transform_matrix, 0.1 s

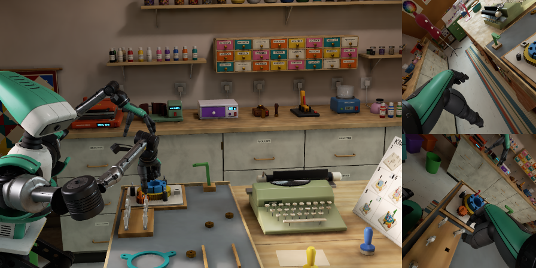R 454 -21 113, 0 0 -100, -1 100 0, 10, tips 15 29 125, 15 65 125, 6 44 74, -10 40 66, -21 39 60. L 418 431 200, 0 -1 -100, -100 0 0, 96, tips 15 12 123, 21 -106 124, 4 -106 125, -13 -107 122, -28 -104 102. Base. Camera 527 -1713 701, 7 97 -23, 100 -8 -2
right matrix: -1.000 -0.008 0.002 0.454 -0.008 1.000 0.002 -0.021 -0.002 0.002 -1.000 0.113; gripper: 0.010; thumb: 0.015 0.029 0.125; index: 0.015 0.065 0.125; middle: 0.006 0.044 0.074; ring: -0.010 0.040 0.066; little: -0.021 0.039 0.060
left matrix: 0.000 -1.000 -0.001 0.418 -1.000 0.000 -0.009 0.431 0.009 0.001 -1.000 0.200; gripper: 0.096; thumb: 0.015 0.012 0.123; index: 0.021 -0.106 0.124; middle: 0.004 -0.106 0.125; ring: -0.013 -0.107 0.122; little: -0.028 -0.104 0.102
base: 0.000 0.000 0.000

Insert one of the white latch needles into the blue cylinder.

right matrix: -1.000 -0.006 0.001 0.453 -0.006 1.000 0.001 -0.020 -0.001 0.001 -1.000 0.104
left matrix: 0.000 -1.000 -0.002 0.418 -1.000 0.000 -0.009 0.431 0.009 0.002 -1.000 0.200
